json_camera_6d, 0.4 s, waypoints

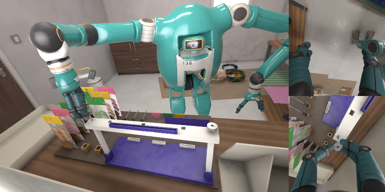R -204 49 486, 17 84 52, 23 48 -85, 15, tips 0 -16 145, 12 16 146, -12 16 146. L 706 95 980, 17 84 52, -98 14 11, 126, tips 0 75 145, 12 -74 147, -12 -74 147. Base. Camera 1298, -18 -84 -52
{"right": {"position": [-0.204, 0.049, 0.486], "rotation": [0.958, -0.262, 0.115, 0.232, 0.482, -0.845], "gripper": 0.015, "thumb": [0.000, -0.016, 0.145], "index": [0.012, 0.016, 0.146], "middle": [-0.012, 0.016, 0.146]}, "left": {"position": [0.706, 0.095, 0.980], "rotation": [-0.019, 0.529, -0.849, -0.985, 0.137, 0.108], "gripper": 0.126, "thumb": [0.000, 0.075, 0.145], "index": [0.012, -0.074, 0.147], "middle": [-0.012, -0.074, 0.147]}, "base": [0.000, 0.000, 0.000]}

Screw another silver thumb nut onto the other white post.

{"right": {"position": [-0.205, 0.053, 0.484], "rotation": [0.959, -0.260, 0.113, 0.228, 0.472, -0.851], "gripper": 0.000, "thumb": [0.000, -0.009, 0.142], "index": [0.012, 0.011, 0.144], "middle": [-0.012, 0.009, 0.144]}, "left": {"position": [0.706, 0.095, 0.980], "rotation": [-0.011, 0.526, -0.850, -0.985, 0.143, 0.101], "gripper": 0.126, "thumb": [0.000, 0.075, 0.145], "index": [0.012, -0.074, 0.147], "middle": [-0.012, -0.074, 0.147]}, "base": [0.000, 0.000, 0.000]}
